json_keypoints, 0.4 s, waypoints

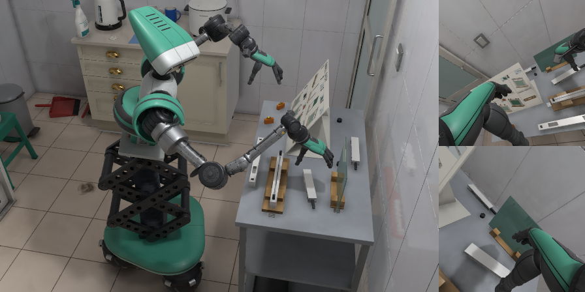R 655 -314 921, 0 -1 -100, 100 -2 0, 96, tips 15 -12 123, 21 106 124, 4 106 125, -13 107 122, -28 104 102. L 495 -49 1128, 0 0 -100, -100 0 0, 96, tips 15 12 123, 21 -106 124, 4 -106 125, -13 -107 122, -28 -104 102. Base. Camera 232 -1636 2049, 4 79 -61, 100 -6 -1
{"right": {"points": [654.4, -313.1, 1041.4, 596.5, -313.0, 921.4, 712.5, -314.7, 921.5], "thumb": [14.9, -12.0, 123.1], "index": [21.1, 105.7, 124.2], "middle": [3.9, 106.3, 125.3], "ring": [-12.5, 106.7, 121.6], "little": [-28.2, 104.4, 102.2]}, "left": {"points": [494.9, -49.2, 1248.4, 436.8, -49.2, 1128.4, 552.8, -49.1, 1128.3], "thumb": [15.1, 12.0, 123.1], "index": [21.1, -105.7, 124.2], "middle": [4.0, -106.2, 125.3], "ring": [-12.5, -106.9, 121.6], "little": [-28.1, -104.4, 102.2]}, "base": [0.0, 0.0, 0.000]}

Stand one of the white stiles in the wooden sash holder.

{"right": {"points": [654.6, -314.3, 1007.0, 605.3, -313.7, 887.1, 703.3, -314.3, 886.9], "thumb": [15.0, 0.6, 124.5], "index": [21.0, 91.6, 125.9], "middle": [4.0, 92.8, 125.3], "ring": [-12.5, 92.9, 121.7], "little": [-28.2, 95.4, 106.2]}, "left": {"points": [495.0, -49.0, 1248.5, 436.9, -49.0, 1128.5, 552.9, -48.9, 1128.4]}}
